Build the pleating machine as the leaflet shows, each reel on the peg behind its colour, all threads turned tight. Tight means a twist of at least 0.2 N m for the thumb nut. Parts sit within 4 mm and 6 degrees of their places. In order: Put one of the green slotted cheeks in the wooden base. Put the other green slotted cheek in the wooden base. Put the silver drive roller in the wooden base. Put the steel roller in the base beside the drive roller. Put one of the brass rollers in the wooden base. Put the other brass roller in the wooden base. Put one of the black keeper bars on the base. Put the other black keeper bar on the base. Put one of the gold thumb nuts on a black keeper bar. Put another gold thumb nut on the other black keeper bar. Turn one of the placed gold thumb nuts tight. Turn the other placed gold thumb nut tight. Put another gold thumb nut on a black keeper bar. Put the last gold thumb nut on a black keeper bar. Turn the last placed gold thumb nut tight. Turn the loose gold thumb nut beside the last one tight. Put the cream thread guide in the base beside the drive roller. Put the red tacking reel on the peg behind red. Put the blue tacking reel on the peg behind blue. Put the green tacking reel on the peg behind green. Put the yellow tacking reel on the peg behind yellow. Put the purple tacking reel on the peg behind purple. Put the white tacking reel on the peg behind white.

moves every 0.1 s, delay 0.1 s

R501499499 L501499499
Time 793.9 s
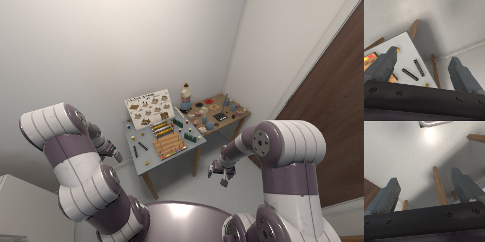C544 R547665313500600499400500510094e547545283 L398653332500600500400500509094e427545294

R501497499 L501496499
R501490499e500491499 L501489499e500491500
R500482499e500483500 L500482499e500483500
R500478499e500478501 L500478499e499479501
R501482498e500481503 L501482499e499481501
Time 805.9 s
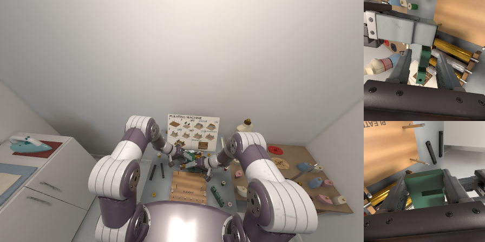C544 R509684334430570513429429502063e549578303 L508678346571570498431571512045e461574318

L506505499
hold
hold
hold
L500499498500500500461
hold
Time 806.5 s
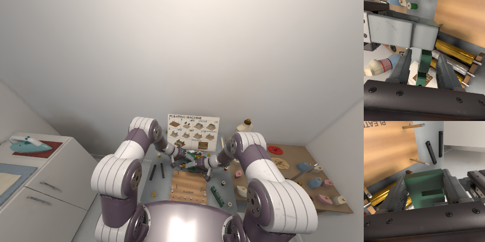C544 R509684334430570513429429502063e549578303 L510680346572570498431571512045e463577319

hold
L500499499
hold
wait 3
R500499499500500500516
hold
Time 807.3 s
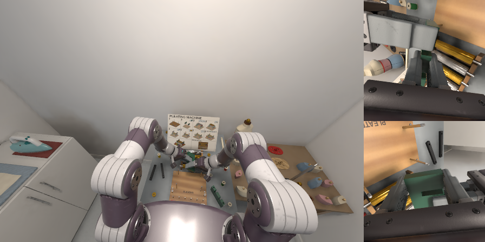C544 R509684334430570513429429502063e549578303 L510680346571570498431571512015e463577319

hold
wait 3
R502497498
R506493498
R514488497500499497500
R521484496500499493500
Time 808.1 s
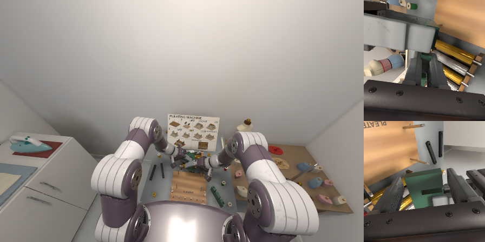C544 R510683333430570513429429502079e550577302 L510680346571570498431571512015e463577319

R528486494500498487500 L495498499500500503500
R533493494500496481500 L487498499500500509500
R534499494499495477500 L481499498500500515500
R534503495498495475500 L478500497500500519500
R533505496498495475460 L477500496500500521500
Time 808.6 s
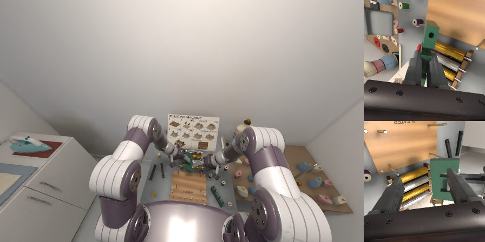C544 R525678331449586510414449498079e551566297 L506680345563578498423562512015e463573317

R531506496498494475460 L478500494501500522500
R529506496497494476460 L481499492501500521500
R525505496497495479490 L485500491501499519500
R522504496498496482500 L488501491500499517500
R524507493499494487500 L489502489500500518500
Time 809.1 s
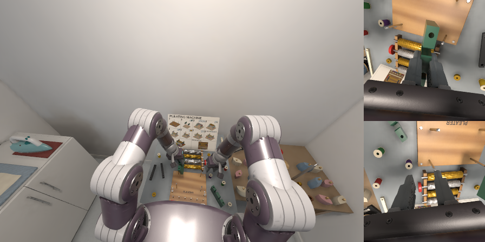C544 R541681329488599502401488490037e547559303 L495681342529596499405529511015e469564314

R527511487500491494500 L490502486501500520500
R527516476500490498500 L492503481501500516500
R522519467500489499500e517512508 L495504476501500509500e510499497
R510522459500488499500e512516510 L496505476500499504500e508501496
R500524455500488500500e507521510 L496504480e505501497
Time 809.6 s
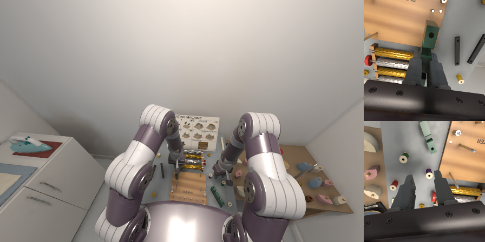C544 R554688320500600500403500475037e552562307 L490683334502600499401502511015e478561313

R496526461500490500500e504527511 L497503487e502501499
R496527472500492499500e502531514 Le500500500
R498525483500494499500
R499519492500496500500
R500510497
